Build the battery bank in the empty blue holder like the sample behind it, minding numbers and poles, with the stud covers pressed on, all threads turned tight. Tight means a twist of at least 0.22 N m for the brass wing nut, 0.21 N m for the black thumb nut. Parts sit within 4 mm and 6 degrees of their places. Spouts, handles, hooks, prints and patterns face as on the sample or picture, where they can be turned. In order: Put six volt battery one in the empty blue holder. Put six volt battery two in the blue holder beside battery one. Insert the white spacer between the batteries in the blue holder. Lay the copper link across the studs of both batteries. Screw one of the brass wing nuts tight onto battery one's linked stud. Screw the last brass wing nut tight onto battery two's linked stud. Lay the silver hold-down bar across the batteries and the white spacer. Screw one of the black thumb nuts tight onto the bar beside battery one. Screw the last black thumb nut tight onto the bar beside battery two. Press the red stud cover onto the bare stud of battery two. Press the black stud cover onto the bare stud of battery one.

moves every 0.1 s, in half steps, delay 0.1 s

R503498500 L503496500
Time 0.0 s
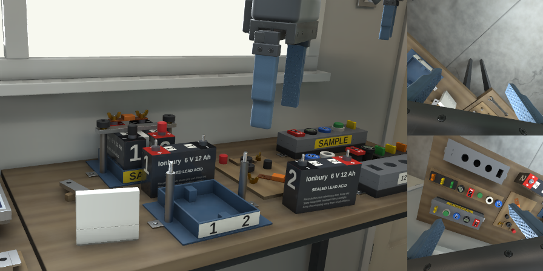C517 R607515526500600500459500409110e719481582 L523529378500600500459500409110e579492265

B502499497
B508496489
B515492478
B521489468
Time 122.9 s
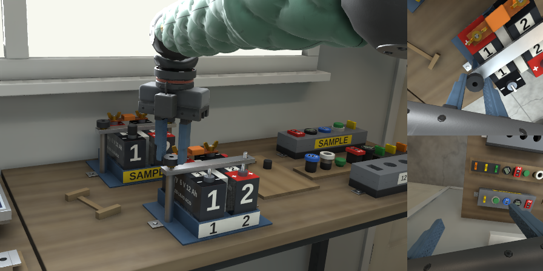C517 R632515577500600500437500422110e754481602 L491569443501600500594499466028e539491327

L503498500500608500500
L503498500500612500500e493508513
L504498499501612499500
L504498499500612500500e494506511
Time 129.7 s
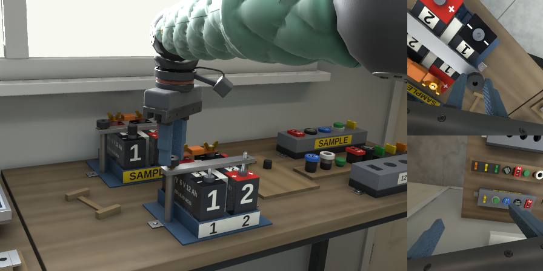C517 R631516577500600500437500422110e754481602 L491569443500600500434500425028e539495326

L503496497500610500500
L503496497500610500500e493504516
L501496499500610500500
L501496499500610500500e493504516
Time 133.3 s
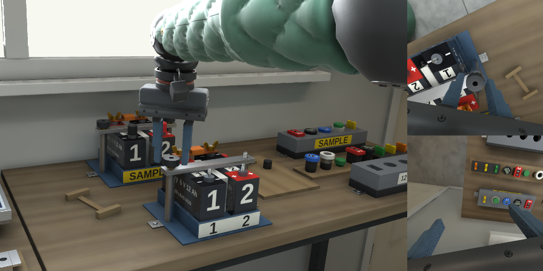C517 R632515577500600500437500422110e754481602 L491569443500600500400500499036e538496326

L501494499500392500500e494494517
L501496499500390500500
L503496500500388500500e494492517
L503498500500388500500
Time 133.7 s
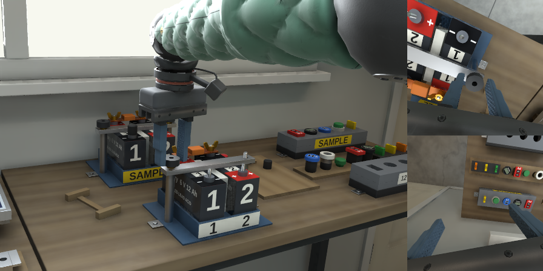C517 R632515577500600500437500422110e754481602 L491569442500600500431500427036e539495326

L503496500500392500500e494494517
L503496500500392500500
L503496500500392500500e496490516
L503496500500390500500
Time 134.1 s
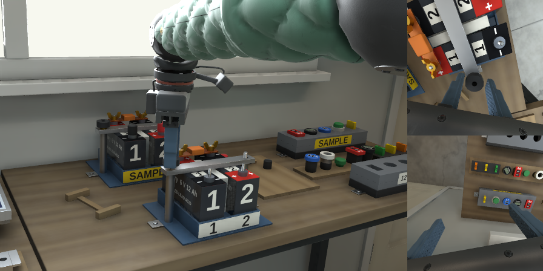C517 R632516577500600500437500422110e754481602 L491569442501600500506500400036e539494326

L503496500500396500500
L503496500500430500500e494496517
L501496499500472500500
hold
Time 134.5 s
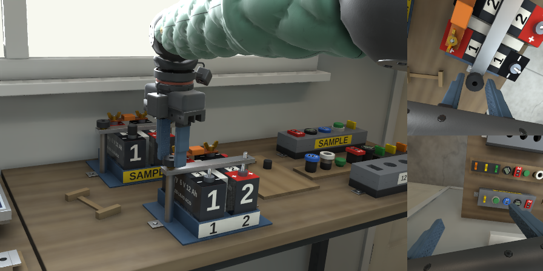C517 R632516577500600500437500422110e754481602 L491569442501600500569500428036e539493326

L503496500
L503496500500500500463
hold
hold
hold
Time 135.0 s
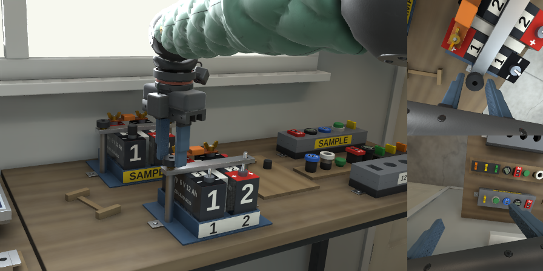C517 R632515577500600500437500422110e754481602 L491569442501600500571499429030e539492326

L503496500499506501500
L503496500499542501500
L503496500500584500500e493508513
L504498499500606500500e494504511
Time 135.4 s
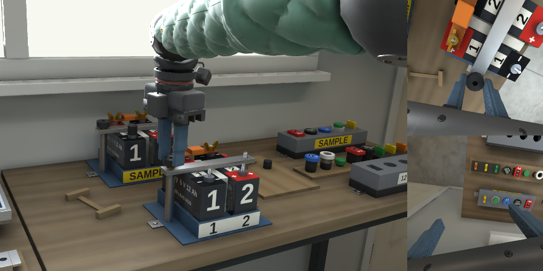C517 R632515577500600500437500422110e754481602 L491569442500600500562500421028e539493326

L504498499500610500500
L504498499500610500500e493510513
L504498499500608500500
L504498499500612500500e493504516
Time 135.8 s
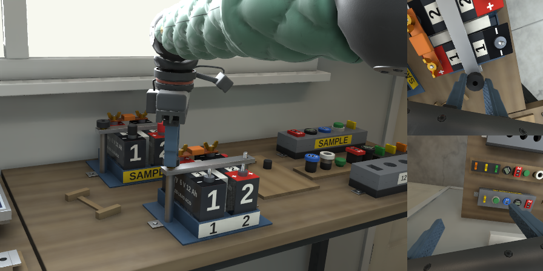C517 R632516577500600500437500422110e754481602 L491569442500600500487500401028e539494326

L504498499500610500500
L504498499500610500500e494506511
L504498499500610500500
L503498497500610500500e494506511
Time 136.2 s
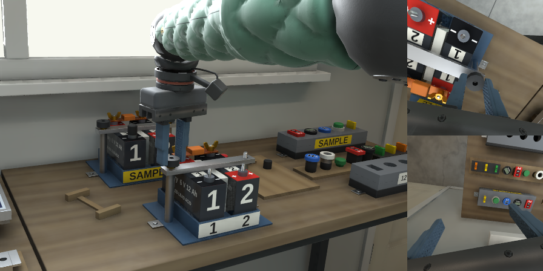C517 R632516577500600500437500422110e754481602 L491569443500600500419500442028e538495326

L503498497500608500500
L503498497500610500500e494506511
L503498497500608500500
L501498499500608500500e493504516
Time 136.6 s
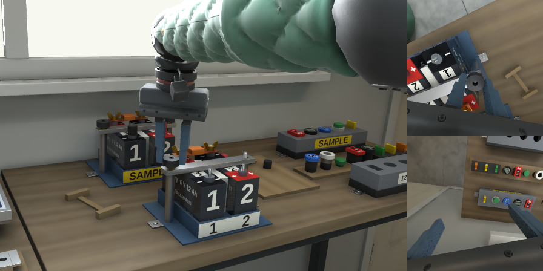C517 R632515577500600500437500422110e754481602 L491569443499600500402500520028e538497325

L501498499500610500500
L501498499500608500500e493504516
L501498499500608500500
L501498499500612500500e494506511
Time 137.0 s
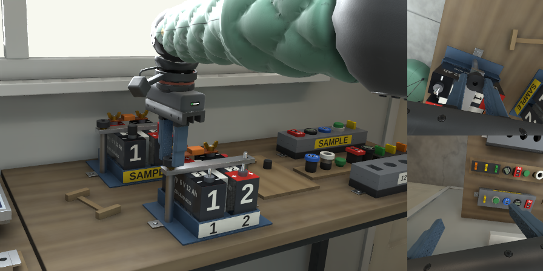C517 R632515577500600500437500422110e754481602 L491569443500600500446499584028e538498325

L501498499500612500500
L501498499500608500500e493504516
L501498499500608500500
L503498500500610500500e493504516
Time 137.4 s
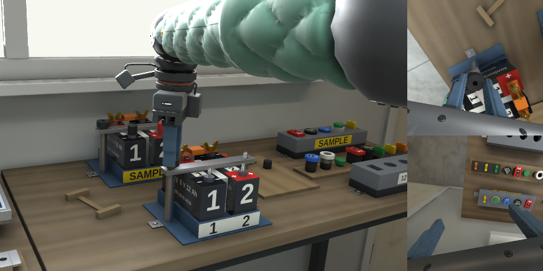C517 R632515577500600500437500422110e754481602 L491569442500600501525499597028e538499325

L503498500501608501500
L503496500501576501500
L503496500500532500500
hold
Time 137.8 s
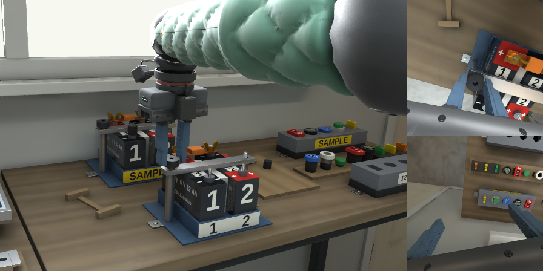C517 R631516577500600500437500422110e754481602 L491569442500600501583499556028e538500325

hold
L503496500500500500510
L503496500500500500508
hold
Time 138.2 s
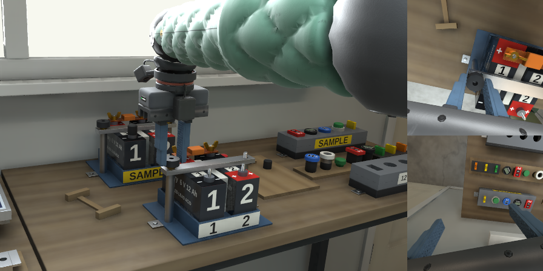C517 R631515577500600500437500422110e754481602 L491569442500600501585499553032e538501325

hold
hold
L501498499500468500500e494492517
L501498499500424500500
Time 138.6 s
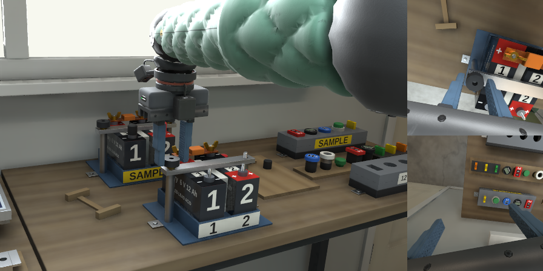C517 R632515577500600500437500422110e754481602 L491569442501600501584499555036e538501325

L503496500500396500500e496492513
L503496500500392500500
L503494500499392501500
L503498500499390501500e494494517
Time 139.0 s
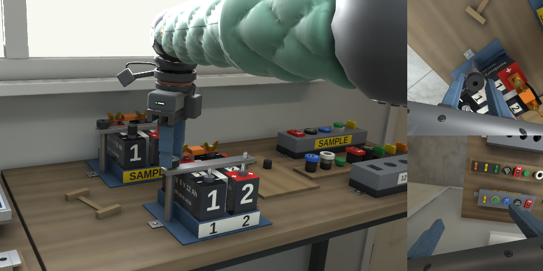C517 R632515577500600500437500422110e754481602 L491569442500600501524499597036e538499325

L503496500500390500500
L503496500500392500500e494492517
L501496499500390500500
L503494500500390500500e493496518
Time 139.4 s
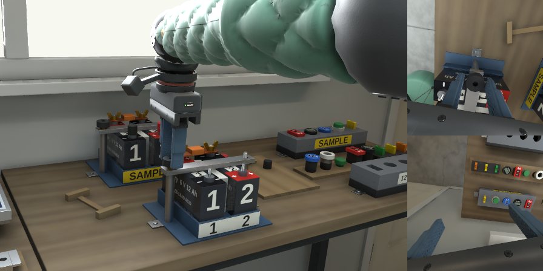C517 R631515577500600500437500422110e754481602 L491569443499600500445500584036e538498325

L503498497500390500500
L503496500500390500500e494492517
L503498500500392500500
L503494500500388500500e494492517
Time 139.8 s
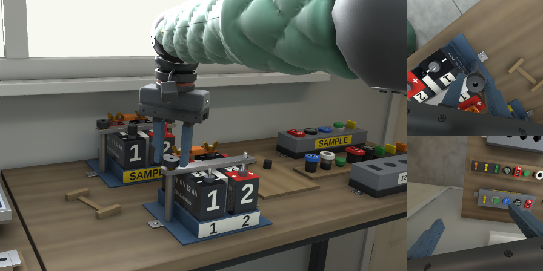C517 R632515577500600500437500422110e754481602 L491569442500600500402500518036e538497325

L501496499500392500500
L501496499500392500500e494492517
L503498500500390500500
L503496500500390500500e496490516
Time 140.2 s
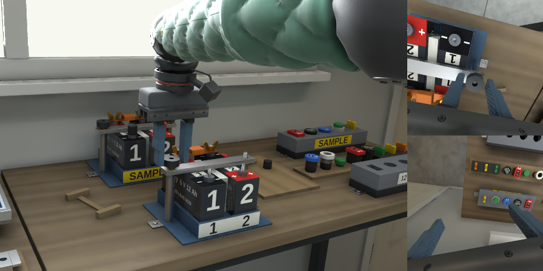C517 R632515577500600500437500422110e754481602 L491569442500600499419500441036e538496326

L503496500500388500500
L503494500500392500500
L503496500500392500500e494494517
L501498499500392500500
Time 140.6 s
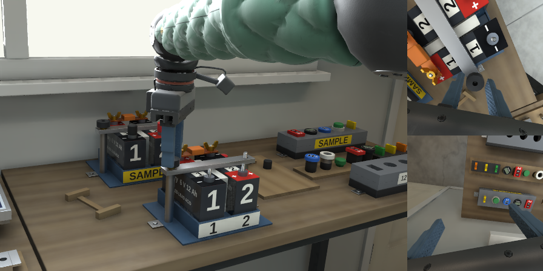C517 R632515577500600500437500422110e754481602 L491569442501600500488500401036e538495326

L503496500501388501500e496490516
L503496500500390500500
L503496500500416500500
L503498500500458500500
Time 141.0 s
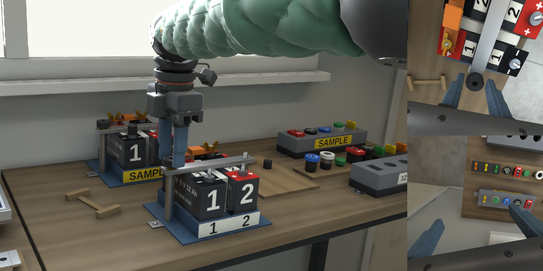C517 R632515577500600500437500422110e754481602 L491569442501600500563500422036e539493326

hold
hold
L501496499500502500463
hold
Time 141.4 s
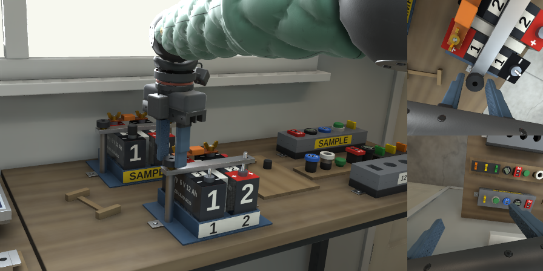C517 R632515577500600500437500422110e754481602 L491569442501600500571500429036e539493326

hold
hold
L504496499500506500500
L504496499500544500500e493498518
L504496499500586500500
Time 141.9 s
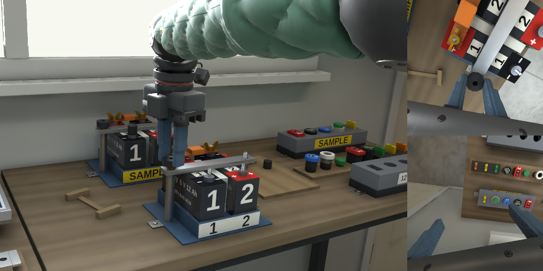C517 R632516577500600500437500422110e754481602 L491569442501600500569500428027e539493326

L504496499500604500500e493504516
L504496499500610500500
L504496499500610500500e493504516
L504496499500610500500
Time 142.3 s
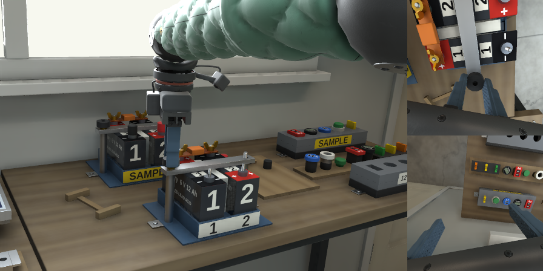C517 R632516577500600500437500422110e754481602 L491569442501600500506500400027e539494326

L504496499500610500500e494506511
L504496499500612500500
L504496499500612500500e494506511
L503496497500610500500
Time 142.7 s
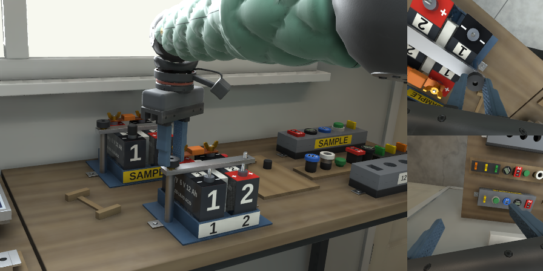C517 R632516577500600500437500422110e754481602 L491569443500600499432500426027e538495326

L503496497500610500500e494504511
L503496497500608500500
L503496497500612500500e493504516
L503496497500612500500
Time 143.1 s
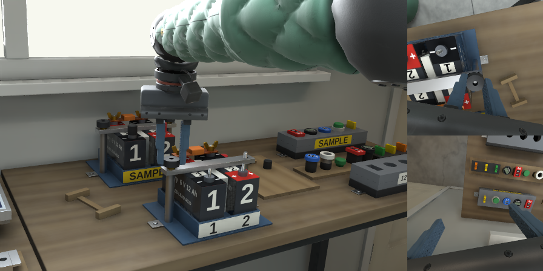C517 R632515577500600500437500422110e754481602 L491569443500600500400500497027e538496326

L501496499500608500500e494506511
L501496499500610500500
L501496499501608501500e494506511
L501496499501610501500
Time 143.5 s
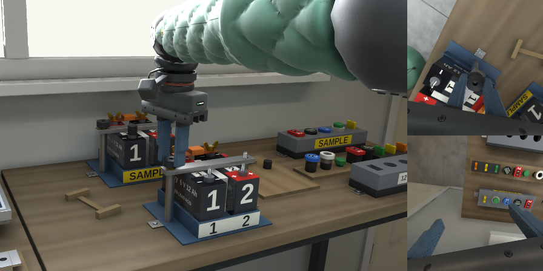C517 R632515577500600500437500422110e754481602 L491569443500600500430500571027e538498325

L501496499501610501500e494506511
L501496499501610501500
L501496499501606501500e496502510
L501496499500588500500
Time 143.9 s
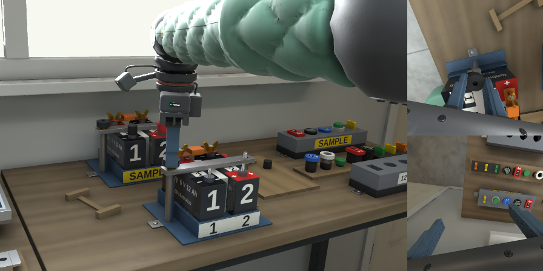C517 R632515577500600500437500422110e754481602 L491570442500600500503500600027e538499325

L501496499500564500500
L503496500500538500500
hold
hold
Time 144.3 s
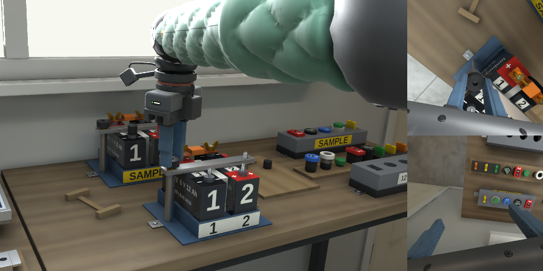C517 R632515577500600500437500422110e754481602 L491570442500600500548500588027e538500325

hold
L501496499500504500510
hold
hold
